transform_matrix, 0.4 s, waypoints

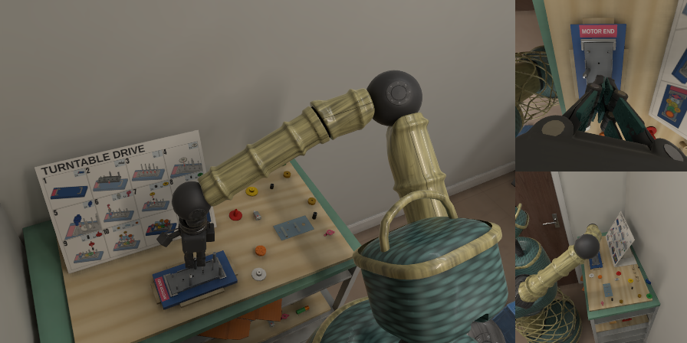R 512 210 108, -1 0 -100, 97 -24 -1, 2. Camera -80 359 1059, 63 -32 -71, -37 -92 8
matrix: 0.241 0.971 -0.007 0.512 0.971 -0.241 -0.005 0.210 -0.007 -0.006 -1.000 0.108; gripper: 0.002

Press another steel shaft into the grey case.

matrix: 0.241 0.971 -0.005 0.513 0.971 -0.241 -0.002 0.210 -0.003 -0.005 -1.000 0.104; gripper: 0.000
